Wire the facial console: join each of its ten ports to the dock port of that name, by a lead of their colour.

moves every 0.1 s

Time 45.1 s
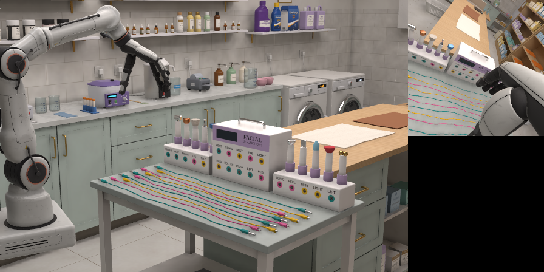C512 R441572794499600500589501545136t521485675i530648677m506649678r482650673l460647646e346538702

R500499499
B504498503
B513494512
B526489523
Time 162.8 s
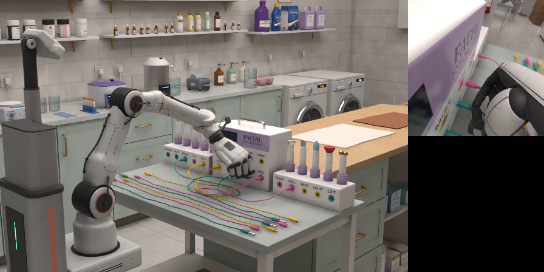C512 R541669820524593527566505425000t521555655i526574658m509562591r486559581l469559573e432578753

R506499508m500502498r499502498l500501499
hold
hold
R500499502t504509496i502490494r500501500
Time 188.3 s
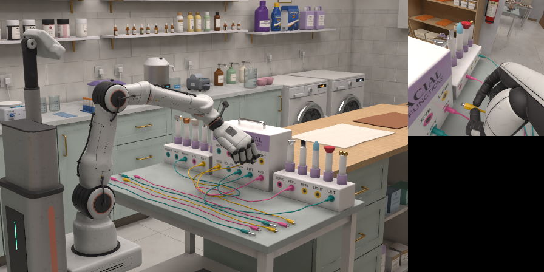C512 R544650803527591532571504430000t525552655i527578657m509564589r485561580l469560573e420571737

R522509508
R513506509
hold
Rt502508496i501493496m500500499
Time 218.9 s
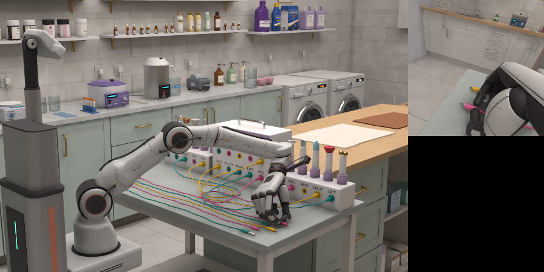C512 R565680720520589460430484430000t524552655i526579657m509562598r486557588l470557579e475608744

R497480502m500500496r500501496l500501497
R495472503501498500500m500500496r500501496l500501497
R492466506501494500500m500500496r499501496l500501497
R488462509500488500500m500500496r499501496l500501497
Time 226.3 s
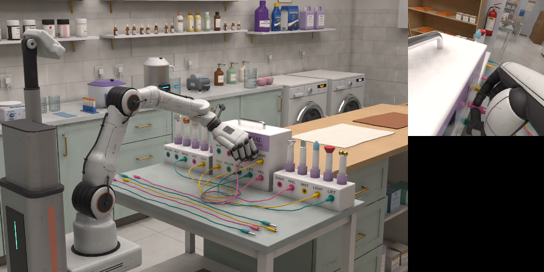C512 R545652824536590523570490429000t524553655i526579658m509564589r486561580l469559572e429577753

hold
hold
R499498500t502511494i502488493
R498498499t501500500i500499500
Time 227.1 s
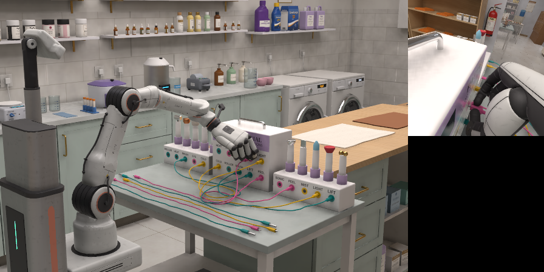C512 R544652824536590523570490430001t524550655i526581658m509564589r486561580l469559572e428577753

R493500491t500493500i499509499m500498506r500497504l501498504
R487500485t500505500i500496499m499498517r500496514l501496512
R487499485t500507499i501494499l501497511
R490500489i501494499
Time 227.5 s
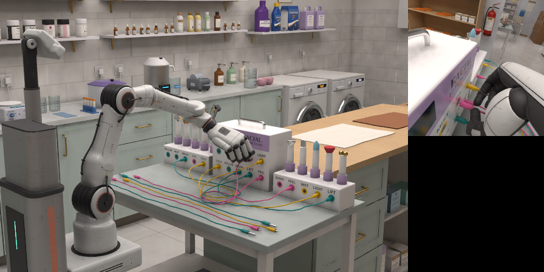C512 R540652820537590523570489430000t524552655i526581657m509561603r486557592l470555583e425574748

R495500494t500505499i501494499
R498499498
Rt500502500i500495500
Rt500503501i500495500
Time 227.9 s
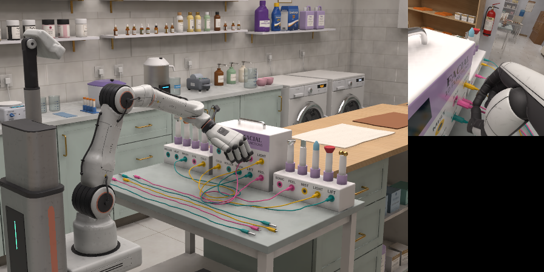C512 R539652818537590523570489430000t524557655i526576657m508562605r486557594l470555584e424574747

Rt500503500i500495499
Rt500500499i500498498
R502499502t501504497i501495496m500500498r500500498l500500498
R504498504t502507496i502492495m500500495r500500496l501500496
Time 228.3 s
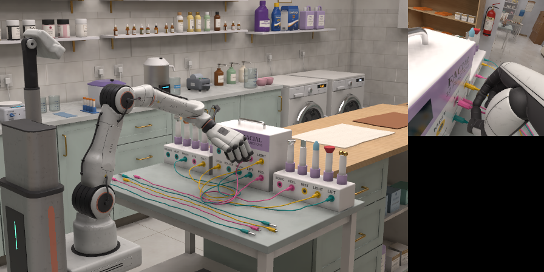C512 R539652819537590523570489430000t524556655i526576657m509562605r486557593l470555584e424574748

R506498506t502509496i502491495r500500496l501501496
R507498506m500500495r500500496l501501496
R508499508i501492496m500500496r500500496l501501496
R509500510m500500496r500501496
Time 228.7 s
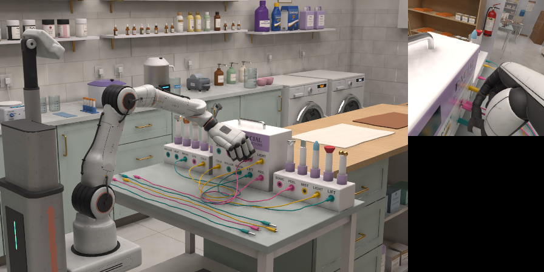C512 R541651821537590523570490430000t524558654i527574656m509562598r486557587l470556578e426575750

Rm500500496r500501496l500501497
Rm500500496r500501496l500501497
Rm500500496r499501496l500501497
Rm500500496r499501497l500501497
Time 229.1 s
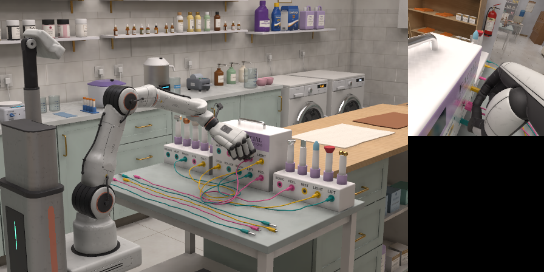C512 R542651822537590523570489430000t524558653i527574655m509562592r486558582l470558574e426575751

Rm500501497r499502498
Rm500501497r500502498l500501499
Rm500502498l500501499
Rm500501499r500501499
R500504499t501501498i501499498m500500503r500500502l500499502
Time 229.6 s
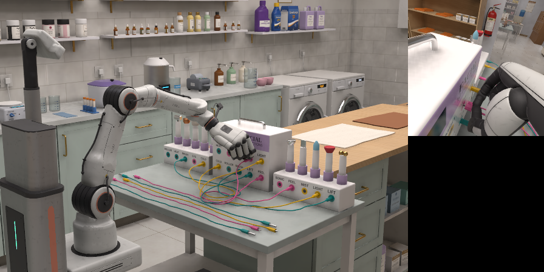C512 R542651822537590523570489430000t524558653i527574655m509564589r486560580l469559572e426575751

R500504498t500492500i499509500m500500506r500499505l500499505
Rt500486502i498515502m500499513r500499509l501497510
R500502498t500485503i498514502m500499507r500498506l501498506
Rm500500504r500499503
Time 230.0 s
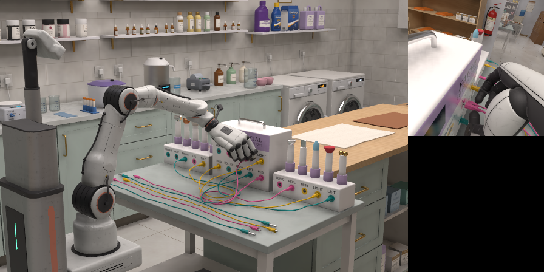C512 R542652822536590523570490430010t524544655i525589656m509563600r486558588l469556581e427575751

R499499498t500498500m500500503r500500503l501500502
R495499495t500501500r500500503
R491500491t500507500i500499500m500499505r500499505l501499503
R491499491i500497500
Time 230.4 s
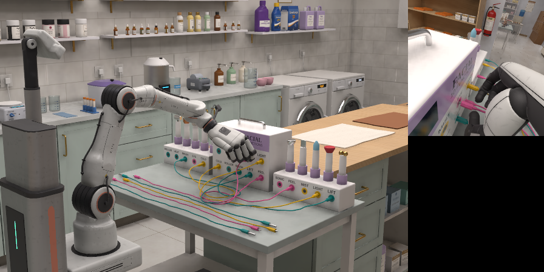C512 R540652820537590523570489430007t524547655i525589656m509562605r486557593l470556584e425574749

R494500494t500504500
R497500497i500496500l500500501
Rt500501500i500496500
Rt500502500
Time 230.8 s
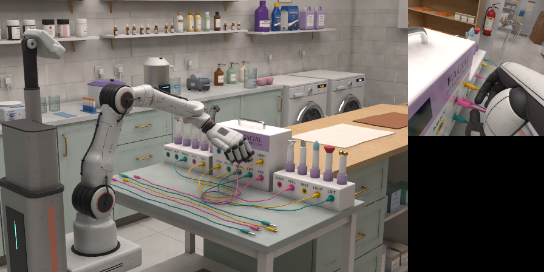C512 R539652819537590523570489430002t524550655i525585657m509561606r486557594l470555585e424574747

R500499499t500503500i501496500
Rt500503500i501496500
R500499499t500503500
R502498501t500503500i500496500
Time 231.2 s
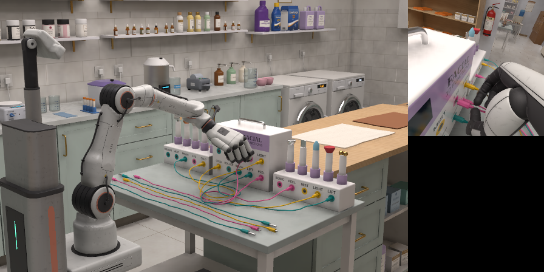C512 R539652819536590523570489430000t524553655i526581657m509562606r486557594l470555585e424574748

R504498504t500503500i500496500
R505498505t500504500i500496500
R505499505t500504500i501496500
R506500505t501502498i501498498m500500499r500500499l500500499
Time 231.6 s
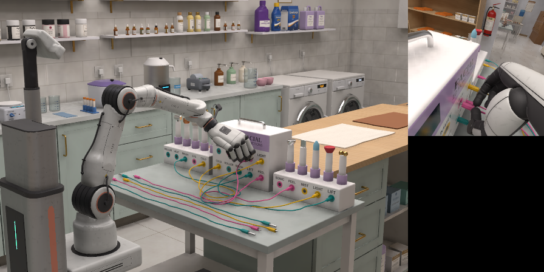C512 R541652821536590523570490430000t523554656i526580659m509562606r486557594l470555585e425575749

R506500505t502505496i501494495m500500496r500500496l500501497
R504500504t503509494i502490493m500499495l501501496
Rt503510495m500500495r500500496l501501496
Rm500500495r500500496l501501496
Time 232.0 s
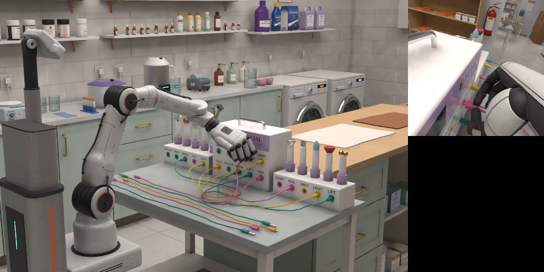C512 R542652822536590523570490429000t523554655i527580657m509561600r486557590l470556581e427576751

Rm500500495r500500496
Rt503512495i501488494m500500496r500501496l500501497
R501499501t504518491i503482490m500500496r500501496l500501497
R502499501t504519490i503481489m500500496r499501496l500501497
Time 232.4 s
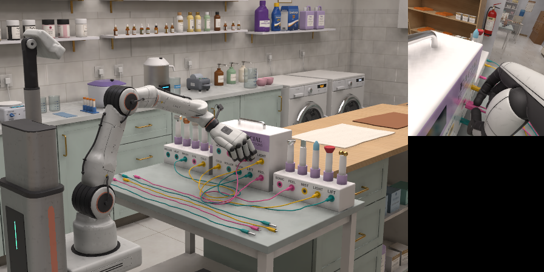C512 R543652822536590523570490429000t523554655i526580657m509562595r486558585l470558576e427576751

R503499503m500501496r499501496l500501497
R505498505m500501497l500501497
R505498507i500480488m500502498r500502498
R505499507
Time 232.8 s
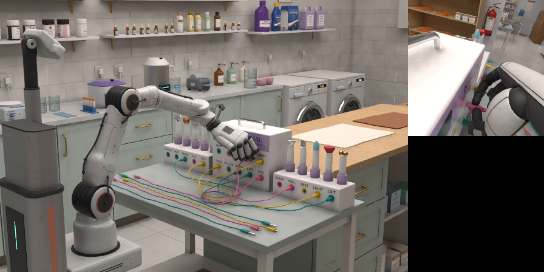C512 R544652823536590523570490429000t521554655i529580658m509563590r486559580l469559573e428576752

Rt507519490i500480488m500501499r500502499
R502499503
hold
hold
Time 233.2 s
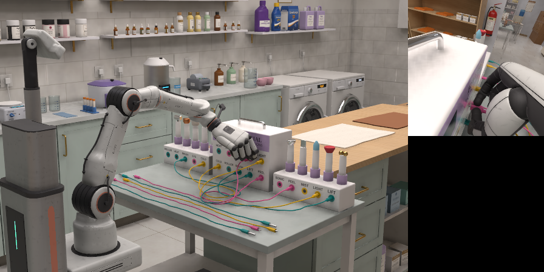C512 R545652824536590523570490429000t522554655i526580657m509564589r486561580l469559572e429577753

R500499499t505514493i503485492
R499499498t502505498i501495498
Rt500499500i500501500
Ri500502500
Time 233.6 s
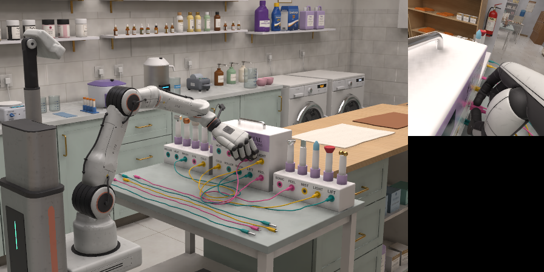C512 R545652824537590523570489430000t522553655i526581658m509564589r486561580l469559572e428577753

Rt500498500i500502500
R498499498t500497500i500503500
R493499492t500494500i499505500m500499503r500499502l500499502
R487499486t502504500i500495499m499498516r500496514l501496512
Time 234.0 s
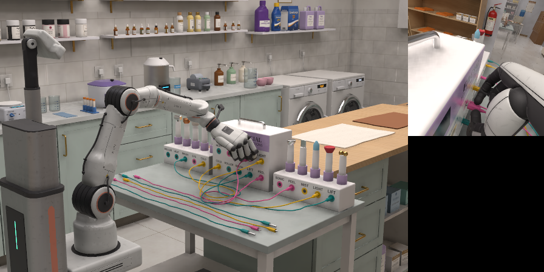C512 R543652822537590523570489430004t522549655i525585658m509563592r486560582l469558574e427576752

R487499486
R490500489r500499509
R495501494t501505500i501494500m500501503
hold
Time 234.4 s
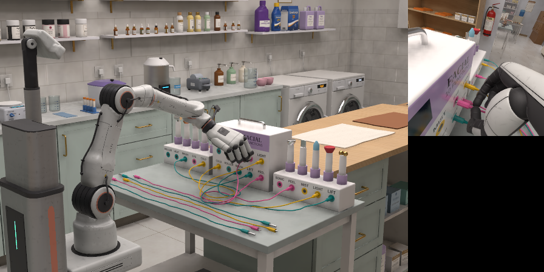C512 R539652819537590523570489430000t524556655i526578657m509561605r486557594l470555584e424574747

R499499499t500504499
Rt500503497i500496497m500500499r500500499
Rt500506496i501493495m500500495r500500496l501501496
R500499500t501507496i502492495
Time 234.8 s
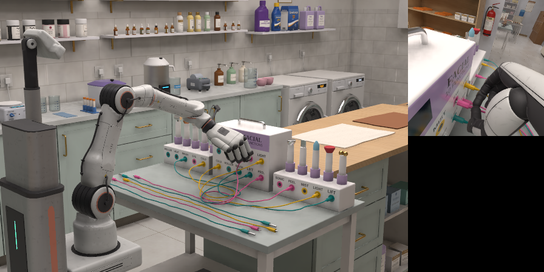C512 R539652819537590523570489430000t524557655i526576657m509562603r486557592l470555583e424574747

R502498502m500500495r500500496l501501496
R504498504t501508496m500500496r500500496l501501496
R506498506t502509496i501490495m500500496r500500496
R506499507t502510495i501489494m500500496r500501496l500501497
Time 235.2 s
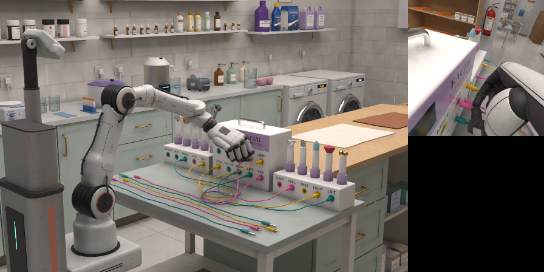C512 R540652820536590523570490429000t523556655i526576658m509562596r486557586l471557577e425574749

R507499507m500500496r499501496l500500497
R508499509m500500496r499501496l500501497
Rm500500496r499501496l500501497
hold
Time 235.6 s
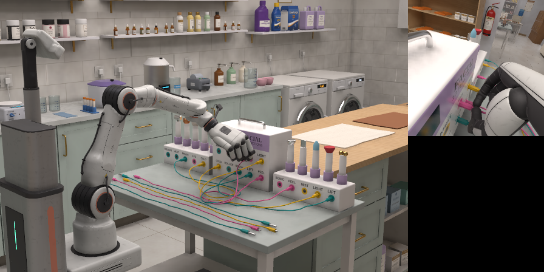C512 R541652820536590523570490429000t523556655i526576657m509562591r486558581l469558573e426575750

R505500506t503511495m500502498r500502498l500501498
hold
R505500505t502508496i501492496m500501499
R501500501t501503499i501497499m500499500r500499500l500500501
R498500498t500499500i500501500m500498501r500499501l500499501
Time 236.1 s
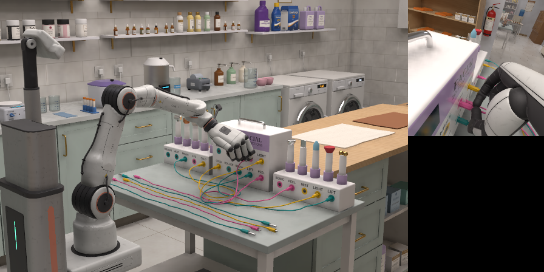C512 R541652820537590523570490429000t523556655i526576657m509563590r486559580l469559573e426575749

R497500496t500498500m500499501
R496498495t500497500i500502500
R494490494t500494500i499507500m500499506r500499503l501500502
R490482492t501489499i498511499m500500509r500498508l501498507
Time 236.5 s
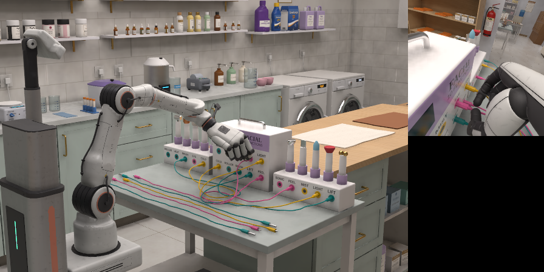C512 R539649819537590523570489430000t523551655i526582657m509561594r486558583l469558574e424574748

R480478493500496501500t501489500i498512500m500500509l501498507
R471481496500491501500t501493500i499507500m500500503l500499503
R462491503500487502500m500500503r500500503l500500502
R457503510500483503500m500500503r500500503l501500502
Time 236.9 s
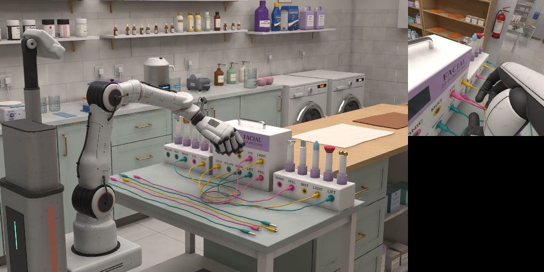C512 R525644819531591528580491441013t524542655i524591657m509562601r486557590l469556580e415570738

R456508514500481503500r500500503
R456508514500481502500m499500503r500500503l501500502
R455509514500481503500m499500503l500500502
R455509514500481503500l500500502
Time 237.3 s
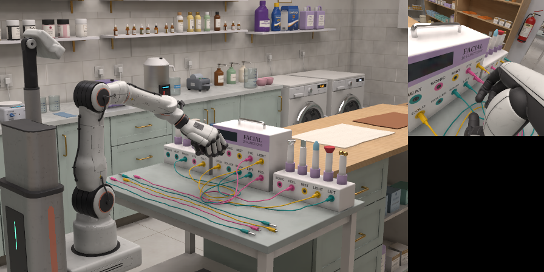C512 R505648826519592535594493466013t524542655i524591657m508561605r486557593l470556583e406568727

R455509515500480503500l500499502
R456509514500481504500
R457509514500481504500
R456508515501480504500
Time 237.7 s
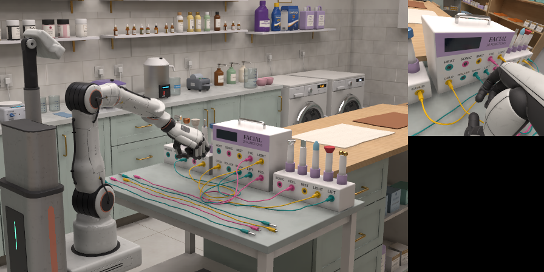C512 R488651832508592538599496490013t524542655i524591657m508561605r486557593l470555585e401568719

R456508515501480504500
R455509515501480503500
R455509516500480503500
R456509515500481504500
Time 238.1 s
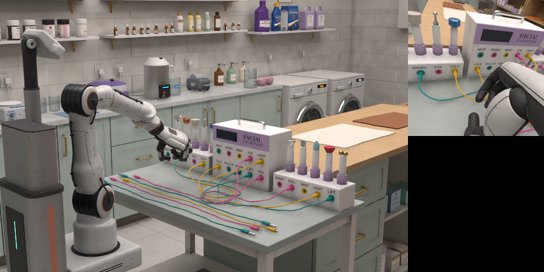C512 R465656840491592537597500522013t524542655i524591657m508561605r486557593l470555585e399569713

R456509516500481504500
R456509515501480504500
R457508515501480503500
R456508516501480503500
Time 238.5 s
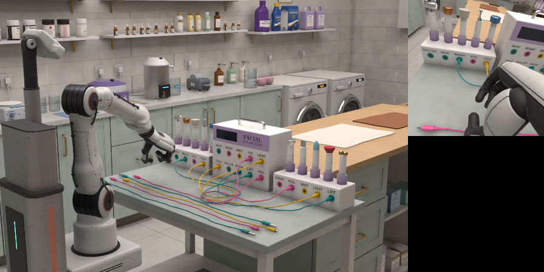C512 R446660846478592533587503549013t524542655i524591657m508561605r486557593l470555585e399569712

R456510516500481504500
R457512517500482504500
R465517515501486503500
R472522513501490503500
